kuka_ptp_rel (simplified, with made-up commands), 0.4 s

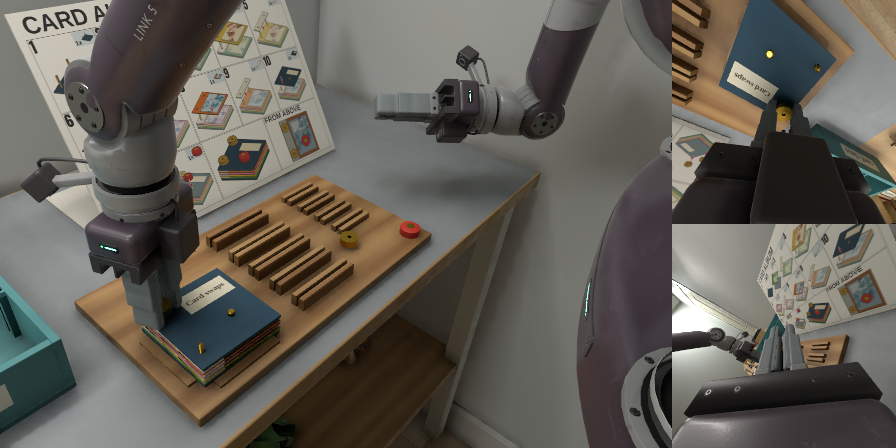R joints 32 15 79 81 -67 -88 -131, 463 -198 149, 82 57 0, 41 -59 -70, 8. L joints 0 37 28 75 -1 39 -168, 516 193 57, 0 1 -100, -21 98 1, 22. Torso joints 683. Base. Camera 190 455 450, 37 -72 -59, -87 -50 7

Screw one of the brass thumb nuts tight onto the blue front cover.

R: GRIP(8.8)
L: PTP_REL {A1 0.02, A2 0.05, A3 -0.03, A4 -0.05, A5 -0.02, A6 0.08, A7 0.16}
L: GRIP(37.2)
